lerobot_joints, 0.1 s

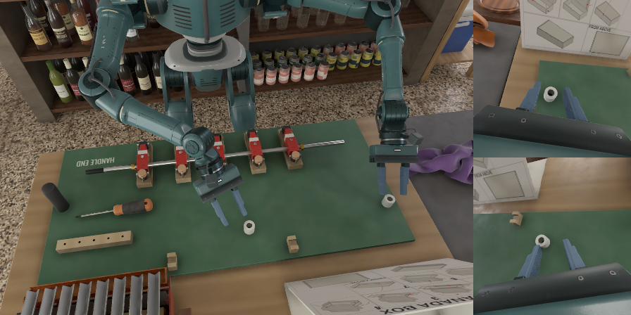R joints 72 16 -85 71 -130 49 49, 645 7 883, 58 31 -75, 33 -93 -13, 43. L joints 85 63 -113 76 -96 11 11, 634 438 884, 78 -13 -61, -17 -99 -1, 44. Torso joints 391. Base. Camera 1061 -48 1655, -61 9 -79, 15 99 0
{"right_j1.pos": 71.8, "right_j2.pos": 15.6, "right_j3.pos": -84.7, "right_j4.pos": 71.1, "right_j5.pos": -130.5, "right_j6.pos": 49.1, "right_j7.pos": 49.0, "right_grip.pos": 39, "left_j1.pos": 85.1, "left_j2.pos": 63.5, "left_j3.pos": -112.7, "left_j4.pos": 75.8, "left_j5.pos": -95.8, "left_j6.pos": 11.0, "left_j7.pos": 11.0, "left_grip.pos": 40, "t1.pos": 390.5, "forward.pos": 0.0, "left.pos": 0.0, "turn_left.pos": 0.0}

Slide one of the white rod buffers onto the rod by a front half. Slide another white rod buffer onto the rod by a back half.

{"right_j1.pos": 70.8, "right_j2.pos": 14.6, "right_j3.pos": -87.0, "right_j4.pos": 67.0, "right_j5.pos": -129.0, "right_j6.pos": 34.1, "right_j7.pos": 31.7, "right_grip.pos": 39, "left_j1.pos": 85.0, "left_j2.pos": 63.4, "left_j3.pos": -112.6, "left_j4.pos": 75.5, "left_j5.pos": -94.8, "left_j6.pos": 10.7, "left_j7.pos": 10.0, "left_grip.pos": 40, "t1.pos": 390.5, "forward.pos": 0.0, "left.pos": 0.0, "turn_left.pos": 0.0}
